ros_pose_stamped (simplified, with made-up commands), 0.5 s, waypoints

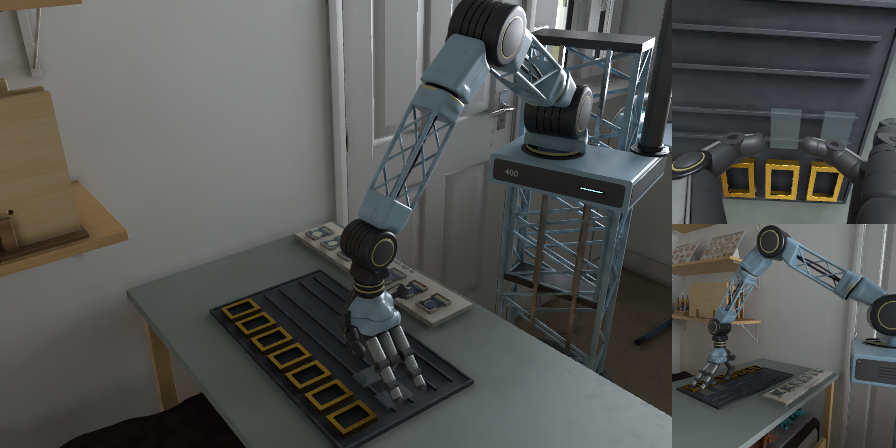R 787 -55 47, 0 -1 -100, 27 96 -1, 42, tips 0 -34 157, 30 122 160, 0 32 160, -30 125 157. Base. Camera 1634 594 882, -68 -59 -43, -64 77 -3
pose: {position: {x: 0.7869, y: -0.0547, z: 0.0469}, orientation: {x: -0.136, y: -0.991, z: 0.003, w: 0.002}}
gripper: {position: 0.0424}
thumb: {thumb_x: 0.0000, thumb_y: -0.0339, thumb_z: 0.1574}
index: {index_x: 0.0303, index_y: 0.1217, index_z: 0.1597}
middle: {middle_x: 0.0000, middle_y: 0.0318, middle_z: 0.1600}
ring: {ring_x: -0.0303, ring_y: 0.1246, ring_z: 0.1571}
base: {forward: 0.0000, left: 0.0000, turn_left: 0.000}

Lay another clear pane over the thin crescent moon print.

pose: {position: {x: 0.7866, y: -0.0535, z: 0.0187}, orientation: {x: -0.140, y: -0.990, z: 0.002, w: -0.001}}
thumb: {thumb_x: 0.0000, thumb_y: -0.0335, thumb_z: 0.1574}
index: {index_x: 0.0303, index_y: 0.1253, index_z: 0.1562}
middle: {middle_x: 0.0000, middle_y: 0.0312, middle_z: 0.1598}
ring: {ring_x: -0.0303, ring_y: 0.1239, ring_z: 0.1576}
